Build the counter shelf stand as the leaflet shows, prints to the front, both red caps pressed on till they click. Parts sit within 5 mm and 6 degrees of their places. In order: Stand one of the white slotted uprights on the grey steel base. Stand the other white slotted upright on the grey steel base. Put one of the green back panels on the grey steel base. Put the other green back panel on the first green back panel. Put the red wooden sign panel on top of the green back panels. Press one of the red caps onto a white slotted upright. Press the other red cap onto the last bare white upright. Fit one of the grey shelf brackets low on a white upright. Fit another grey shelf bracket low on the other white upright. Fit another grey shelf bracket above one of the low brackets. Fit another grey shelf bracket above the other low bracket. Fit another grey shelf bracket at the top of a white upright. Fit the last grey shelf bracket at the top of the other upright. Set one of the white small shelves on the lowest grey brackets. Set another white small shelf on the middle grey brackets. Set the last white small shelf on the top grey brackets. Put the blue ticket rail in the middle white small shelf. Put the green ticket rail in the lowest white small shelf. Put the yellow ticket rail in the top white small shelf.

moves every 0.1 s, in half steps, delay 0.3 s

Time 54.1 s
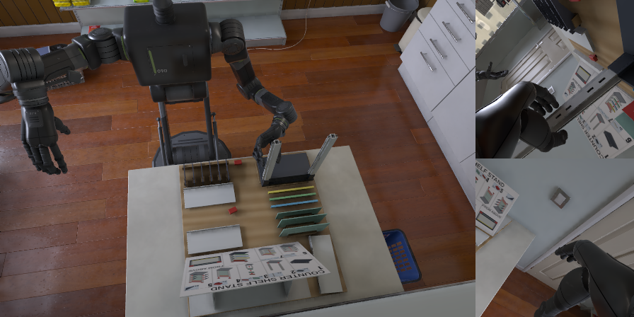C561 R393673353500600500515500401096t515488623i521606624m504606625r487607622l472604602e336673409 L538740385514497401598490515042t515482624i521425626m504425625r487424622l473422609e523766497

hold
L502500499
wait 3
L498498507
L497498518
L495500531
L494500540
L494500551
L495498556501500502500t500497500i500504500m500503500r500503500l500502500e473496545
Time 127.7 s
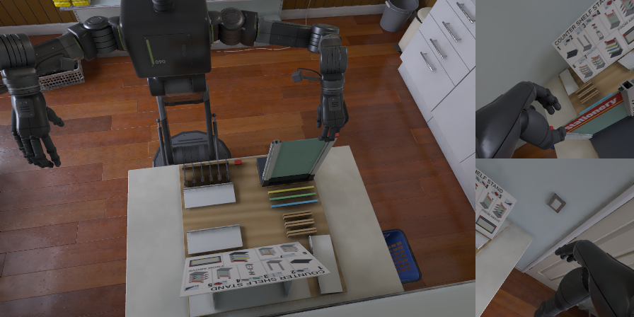C561 R393663353500600500515500401096t515488623i521606624m504606625r487607622l472604602e336664408 L570693387504600505483496599030t515476624i524431625m506431625r490459566l478460559e581680477

L499498503
hold
hold
hold
hold
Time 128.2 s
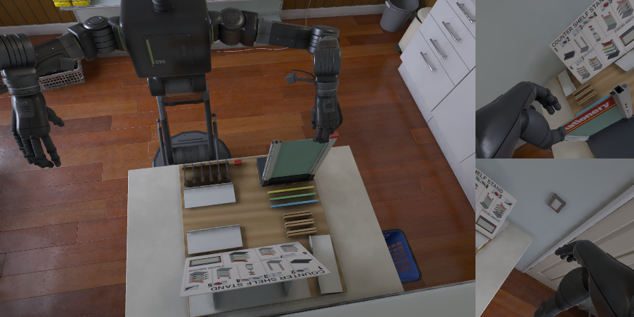C561 R393663353500600500515500401096t515488623i521606624m504606625r487607622l472604602e336664408 L568694387504600505483496599030t515476624i524431625m506431625r490459566l478460559e581680476

L499496504
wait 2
L498498501
hold
B499500500
B492503500
B480507500
B466513500
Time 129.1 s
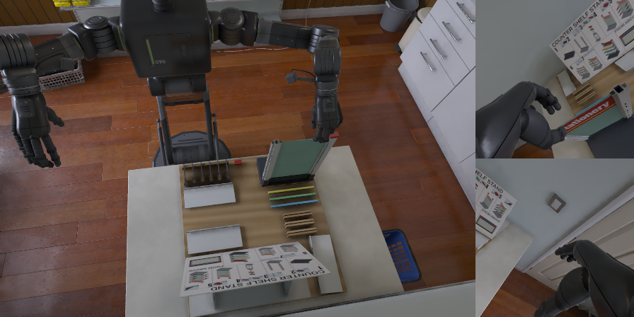C561 R393663353500600500515500401096t515488623i521606624m504606625r487607622l472604602e336664409 L568694387504600505483496599030t515476624i524431625m506431625r490459566l478460559e581680476

B455517500
B446519499
B443520499
B445520500
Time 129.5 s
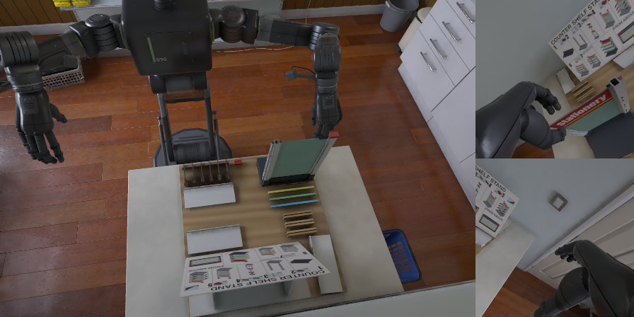C561 R394664362500600500515500401096t515488623i521606624m504606625r487607622l472604602e339664422 L570694396505600505483496599030t515476624i524431625m506431625r490459566l478460559e584680490

B452518500
B463514500
B475509499
hold
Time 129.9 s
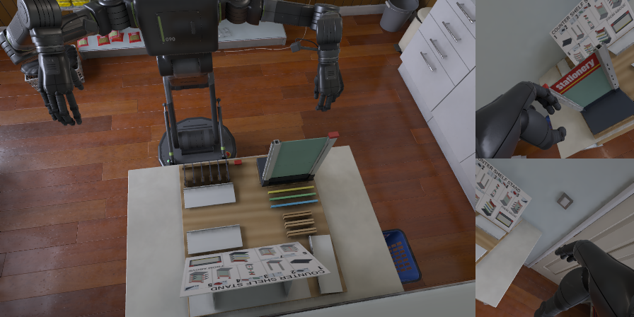C561 R400662390500600499515499401096t515488623i521606624m504606625r487607622l472604602e344664445 L575693423504600504483497599030t515476624i524431625m506431625r490459566l478460559e589680513

hold
hold
hold
hold
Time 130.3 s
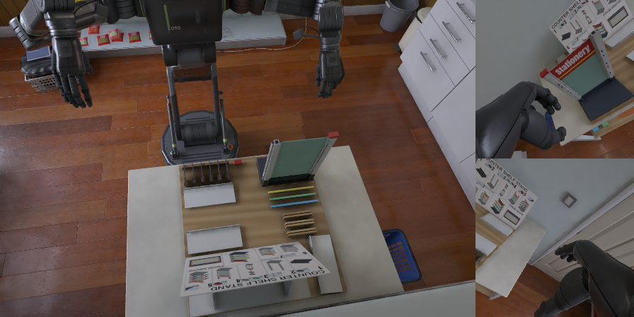C561 R401662398500600499515499401096t515488623i521606624m504606625r487607622l472604602e345665452 L577694432504600504484497599030t515476624i524431625m506431625r490459566l478460559e590680519

hold
hold
hold
hold
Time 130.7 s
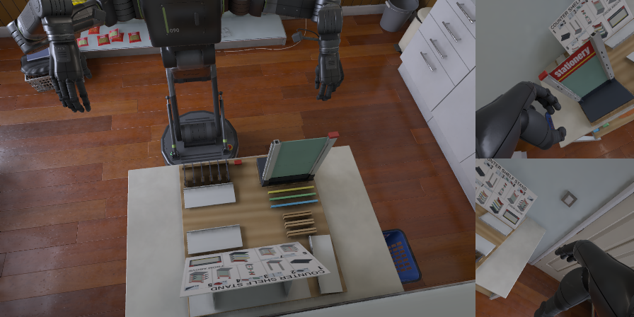C561 R401663396500600500515500401096t515488623i521606624m504606625r487607622l472604602e345664452 L576694430504600505484496599030t515476624i524431625m506431625r490459566l478460559e590680519

hold
hold
L489508497t500501500i500498500m500499500
L475522495
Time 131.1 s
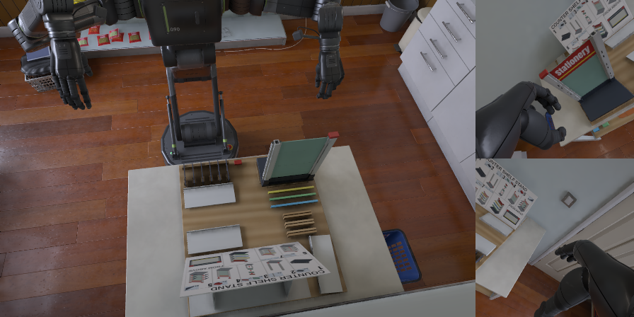C561 R401663397500600500515500401096t515488623i521606624m504606625r487607622l472604602e345664452 L577694430504600505484496599030t515476624i524431625m506431625r490459566l478460559e590680519

L460540488i500499500
L448550483498500501500
L435566475
L425574472498502501500
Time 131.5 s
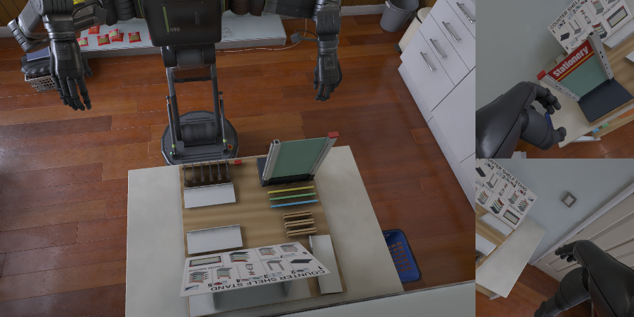C561 R401663397500600500515500401096t515488623i521606624m504606625r487607622l472604602e345664452 L574697429504600505484496599032t515477624i524430625m506430625r490459566l478460559e590681518

L419580472499502503500
L419582472
L419582472497500503500
L419582472
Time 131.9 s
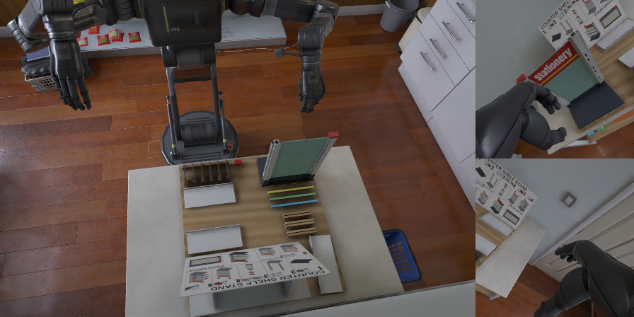C561 R401663397500600500515500401096t515488623i521606624m504606625r487607622l472604602e345664452 L561711424504600504484497599032t515477624i524430625m506430625r490459566l478460559e588686513

L419582472
L419582472498502501500e473544450
L421582471496502501500e466544448
L421582471
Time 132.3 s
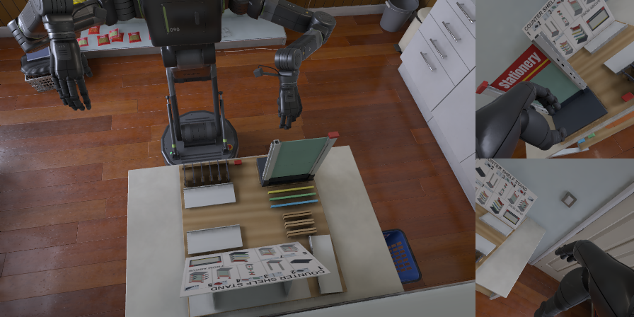C561 R401663397500600500515500401096t515488623i521606624m504606625r487607622l472604602e345664452 L545728418502600503484498599032t515477624i524430625m506430625r490459566l478460559e584695503

L422584473
L422582475498500501500
L429580475497500503500
L438576478
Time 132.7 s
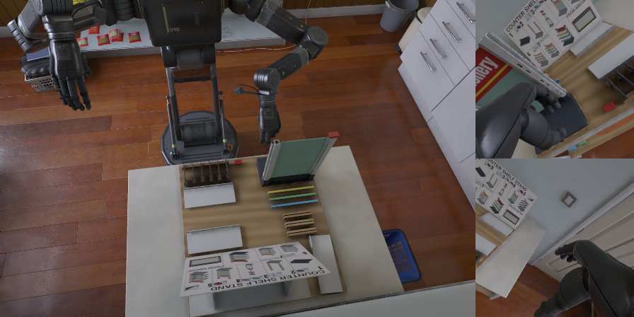C561 R401663397500600500515500401096t515488623i521606624m504606625r487607622l472604602e345664452 L529745412501600502485499599032t515477624i524430625m506430625r490459566l478460559e576705493

L453570484
L463562489
L479548492e480520490
L489536497
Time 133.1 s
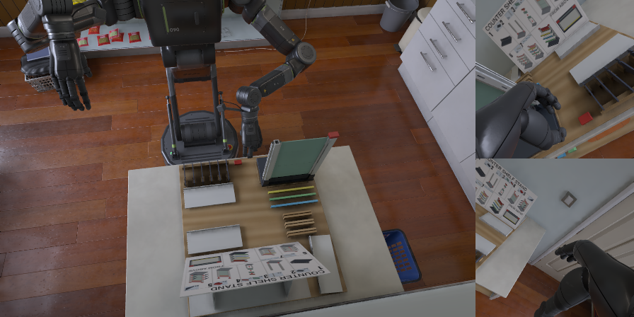C561 R401663397500600500515500401096t515488623i521606624m504606625r487607622l472604602e345664452 L515762407500600501485499599032t515477624i524430625m506430625r490459566l478460559e567715486

L496518499
hold
hold
hold
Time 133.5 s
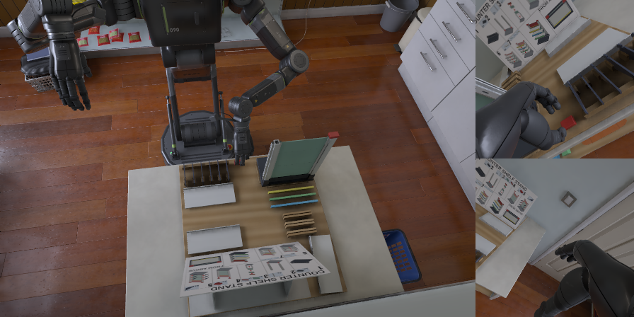C561 R401663397500600500515500401096t515488623i521606624m504606625r487607622l472604602e345664452 L510771405500600501485499599032t515477624i524430625m506430625r490459566l478460559e564718485

hold
L503498503
hold
L503498503
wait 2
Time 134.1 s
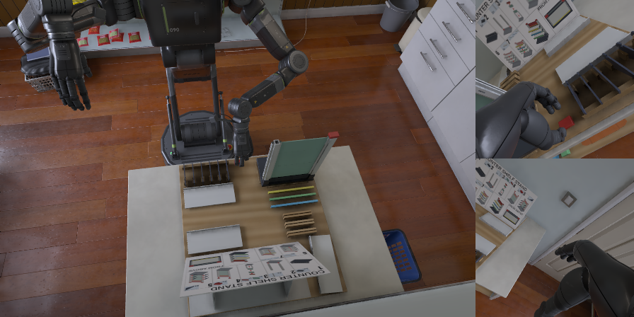C561 R401663397500600500515500401096t515488623i521606624m504606625r487607622l472604602e345664452 L510771405500600500485500599032t515477624i524430625m506430625r490459566l478460559e564718485

hold
L501508502
L501518502
L501530504498500501500
L501534504
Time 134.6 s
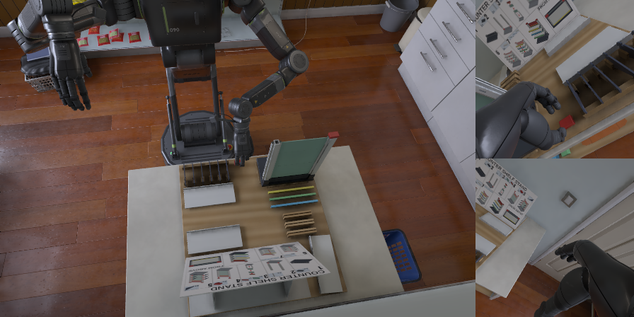C561 R401663397500600500515500401096t515488623i521606624m504606625r487607622l472604602e345664452 L511772405500600500485500599032t515477624i524430625m506430625r490459566l478460559e564719485

L501530502
L501520502
L500510500
L501504502
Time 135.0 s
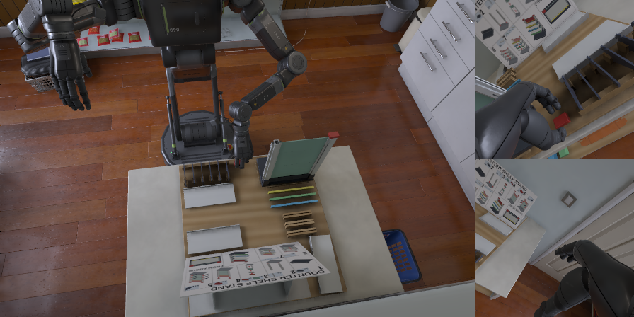C561 R401663397500600500515500401096t515488623i521606624m504606625r487607622l472604602e345664452 L511779405500600500485500599032t515477624i524430625m506430625r490459566l478460559e563721486

hold
hold
Lt500497500i500502500m500503500
Lt500495500i500504500m500505500
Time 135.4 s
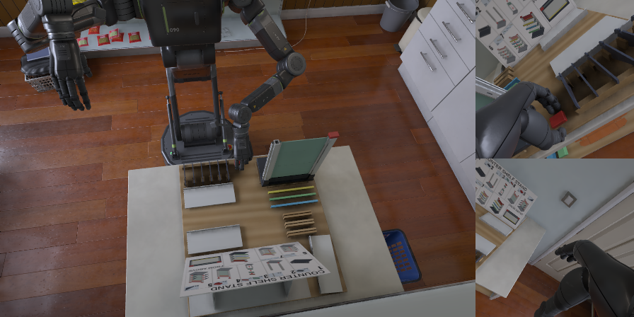C561 R401663397500600500515500401096t515488623i521606624m504606625r487607622l472604602e345664452 L511780405500600500485500599032t515477624i524430625m506430625r490459566l478460559e562722486

Li500504500m500505500
Lt500496500i500504500m500505500
Lt500496500i500504500m500505500
Lt500496500i500504500m500505500
Lt500496500i500505500m500505500
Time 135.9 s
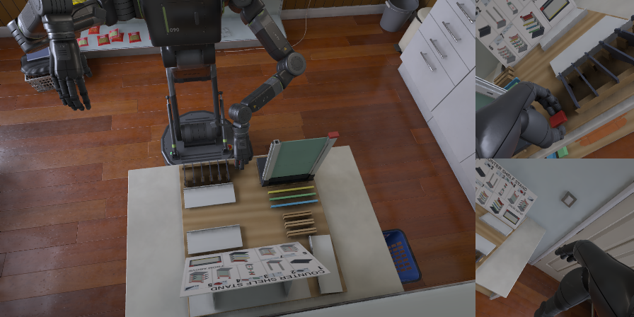C561 R401663397500600500515500401096t515488623i521606624m504606625r487607622l472604602e345664452 L511780405500600500485500599023t515472624i524434625m506435625r490459566l478460559e562722486

Lt500499500i500501500m500501500
Lt501493498i499502499m500503498r500500499
Lt501486496i499505498m500506497r500500497l501500498
Lt502482494i499508497m499509496
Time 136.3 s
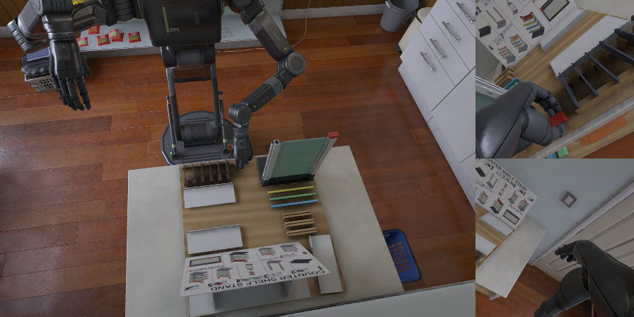C561 R401663397500600500515500401096t515488623i521606624m504606625r487607622l472604602e345664452 L511780405500600499485501599018t515470625i524437626m506438626r490459566l478460559e562722486

Lr500500497l501500497
Li499508498m499509496r500500497
Lr500500497l500500498
Lt501484495r500500497l500500498
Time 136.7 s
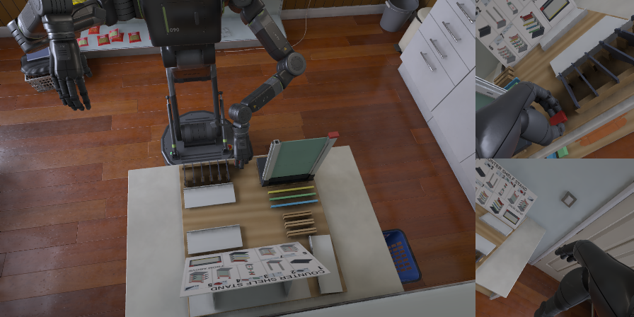C561 R401663397500600500515500401096t515488623i521606624m504606625r487607622l472604602e345664452 L511780405500600500485500599015t515468624i524438625m506439625r490459564l479460557e562722486

hold
L501494502r500500497l500499498
L501490502
L501478502
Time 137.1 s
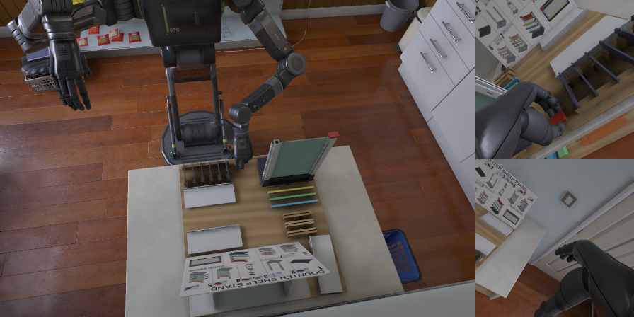C561 R401663397500600500515500401096t515488623i521606624m504606625r487607622l472604602e345664452 L511780405500600500485500599015t515468624i524438625m506439625r490460560l479460554e562722486

L501466502r499499498l500499498
L502456499
L503456501
L506450500500502500500r500498499e513474494
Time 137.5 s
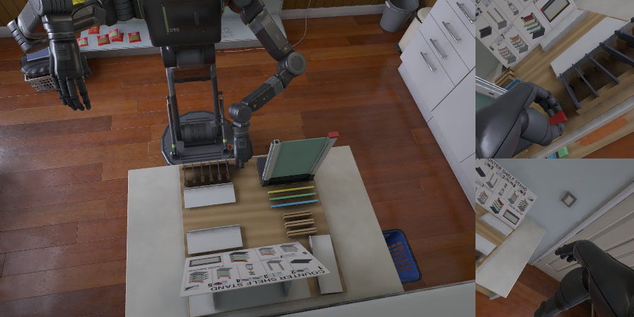C561 R401663397500600500515500401096t515488623i521606624m504606625r487607622l472604602e345664452 L511778405500600500485500599015t515468624i524438625m506439625r490460558l479459553e563721486

L512436498498502501500e517468494
L515416495496502501500e522462495
L519404494496502501500e522460497
L521394493494504502500e522456497
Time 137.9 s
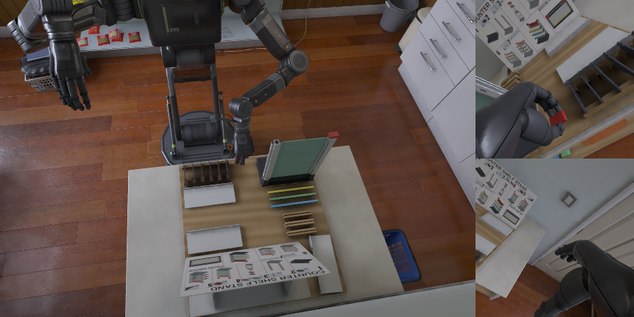C561 R401663397500600500515500401096t515488623i521606624m504606625r487607622l472604602e345664452 L511768405500600499486501599015t515468624i524438625m506439625r490458556l478458551e566716485

L521388493492504503500e523454499
L520390496491504503500e521456501
L519388494491502505500
L519390494489502506500
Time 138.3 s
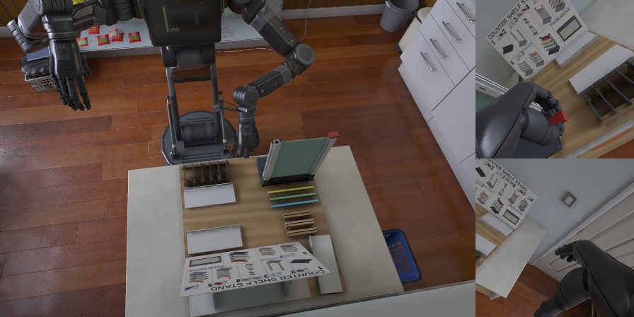C561 R401663397500600500515500401096t515488623i521606624m504606625r487607622l472604602e345664452 L515749403499600495488504599015t515468624i524438625m506439625r490457556l478458551e570708485

L520390491487502506500
L525390487488502508500
L532392481488502508500
L537400473488502508500
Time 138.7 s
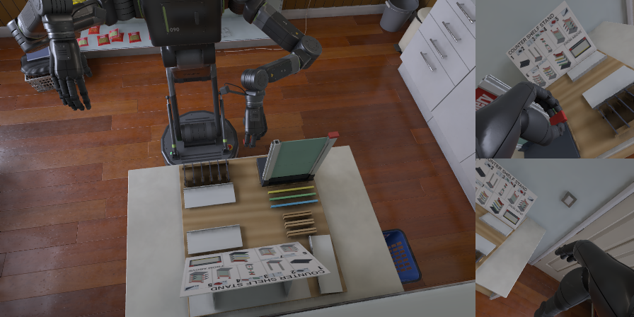C561 R401663397500600500515500401096t515488623i521606624m504606625r487607622l472604602e345664452 L519727401495599488489511599015t515468624i524438625m506439625r490457556l478458551e574700485

L543408465489502506500e507460496
L549420458491500505500e501464489
L553432457493500504500
L549454458495500504500
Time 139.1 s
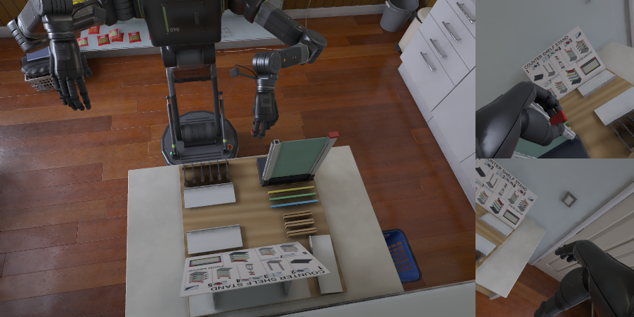C561 R401663397500600500515500401096t515488623i521606624m504606625r487607622l472604602e345664452 L525706396490597480490519598015t515468624i524438625m506439625r490457556l478458551e576692485

L546474462496500501500
L533496472
L520510485497500499500
L509514495
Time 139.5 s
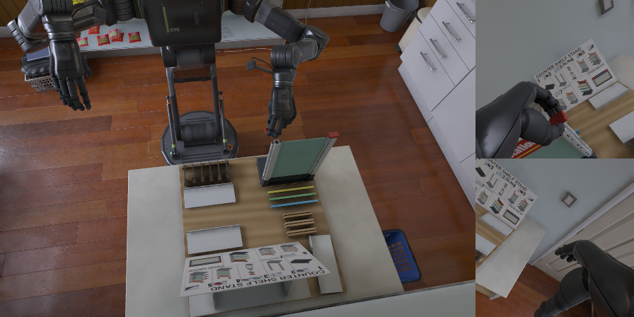C561 R401663397500600500515500401096t515488623i521606624m504606625r487607622l472604602e345664452 L535694387487596476490522597015t515468624i524438625m506439625r490457556l478458551e575688483

hold
hold
hold
hold
